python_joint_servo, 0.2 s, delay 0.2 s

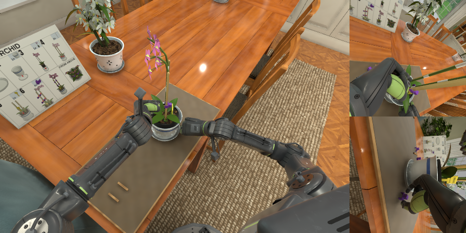R joints 16 48 -25 120 29 -62 -19, 494 -266 806, 45 -37 -81, 65 76 1, 14, tips 15 27 124, 15 67 125, 6 43 74, -10 40 66, -22 39 60. L joints 90 16 -90 90 48 -43 142, 570 -148 1004, 10 -91 -40, -91 -24 33, 0, tips 21 -45 80, 17 -48 125, 6 -44 74, -10 -40 66, -22 -38 60. Torso joints 340. Base. Camera 175 143 1573, 43 -42 -80, -63 -77 7
right.servo_j([0.279, 0.840, -0.432, 2.096, 0.507, -1.078, -0.338])
right.gripper.move(0.014)
right.move_thumb(0.015, 0.027, 0.124)
right.move_index(0.015, 0.067, 0.125)
right.move_middle(0.006, 0.043, 0.074)
right.move_ring(-0.010, 0.040, 0.066)
right.move_little(-0.022, 0.039, 0.060)
left.servo_j([1.565, 0.278, -1.575, 1.578, 0.846, -0.749, 2.470])
left.gripper.move(0.000)
left.move_thumb(0.021, -0.045, 0.080)
left.move_index(0.017, -0.048, 0.125)
left.move_middle(0.006, -0.044, 0.074)
left.move_ring(-0.010, -0.040, 0.066)
left.move_little(-0.022, -0.038, 0.060)
torso.move(0.340)
base.move(0.000, 0.000, 0.000)

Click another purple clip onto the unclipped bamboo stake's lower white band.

right.servo_j([0.270, 0.860, -0.422, 2.083, 0.552, -1.033, -0.364])
right.gripper.move(0.006)
right.move_thumb(0.015, 0.032, 0.124)
right.move_index(0.016, 0.060, 0.125)
right.move_little(-0.021, 0.039, 0.060)
left.move_little(-0.022, -0.038, 0.061)
